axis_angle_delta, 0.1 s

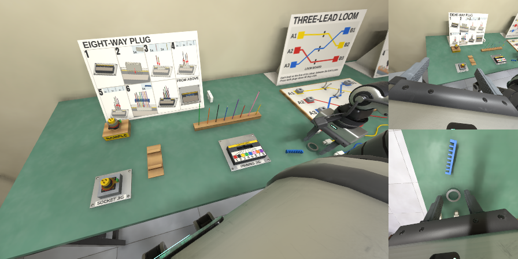R 146 -545 24, 0 0 -100, 100 -8 0, 52. L 207 334 387, 72 -47 -51, -58 -81 -8, 110. Base. Head -29 50. Camera 107 -37 444, 56 -31 -77, -48 -88 0

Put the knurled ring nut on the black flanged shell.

right position: 0.1 0.0 -0.6; rotation: -0.43 -0.68 -0.59 0.1
left position: 0.0 0.0 0.0
base: 0.0 0.0 0.0
head: 0.1 -0.1
